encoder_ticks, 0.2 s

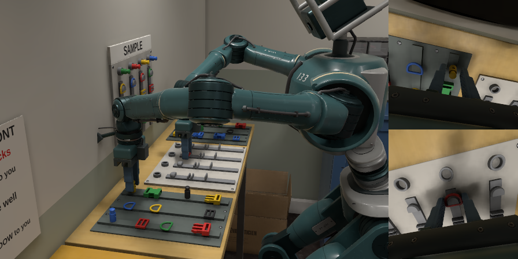R joints 105 16 -114 91 -75 70 -112, 462 -39 18, 0 0 -100, 1 -100 0, 34. L joints 105 36 -117 80 -74 75 -141, 544 231 30, 0 0 -100, 0 -100 0, 29. Torso joints 280. Base. Camera 170 1119 503, 21 -92 -32, -98 -22 -1
3244,2231,746,3085,1197,2849,779,34,3242,2461,719,2953,1202,2900,438,29,280,0,0,2048

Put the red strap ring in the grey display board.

3244,2230,745,3085,1197,2848,780,46,3242,2461,719,2954,1202,2900,438,7,280,0,0,2048
